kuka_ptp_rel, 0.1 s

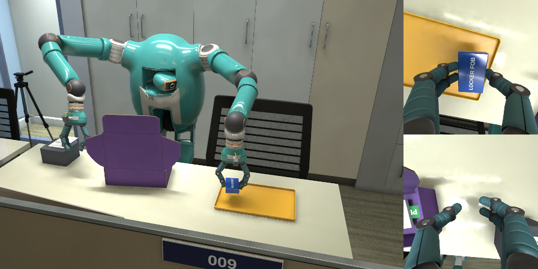R joints 109 68 -106 103 -100 51 -26, 563 -237 131, 34 3 -94, 0 -100 -3, 32, tips 0 -25 145, 12 24 147, -12 24 147. L joints 86 57 -78 49 -87 72 -73, 631 402 72, 8 3 -100, 10 -99 -2, 44, tips 0 33 145, 12 -28 147, -12 -28 146. Torso joints 452. Base. Camera 1747 442 762, -90 -13 -41, -15 99 2

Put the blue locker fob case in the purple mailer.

R: PTP_REL {A1 0.04, A2 0.06, A3 -0.01, A4 0.16, A5 -0.09, A6 0.04, A7 0.13}
R: GRIP(32.6)
L: PTP_REL {A1 -0.27, A2 3.95, A3 -0.38, A4 9.04, A5 -0.91, A6 -0.40, A7 5.39}
L: GRIP(29.4)
